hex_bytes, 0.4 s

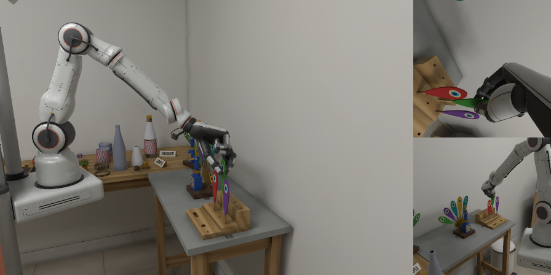R 58 354 1001, 27 77 -58, 93 -4 37, 0, tips 21 57 177, 34 78 178, 9 77 178, -14 59 80, -31 59 73. Base. Camera 578, 0 23 97, 100 0 0

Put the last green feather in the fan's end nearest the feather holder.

663AC46CC5B88669B6FFF8008008008008008008008008008068127F4800800800800800800
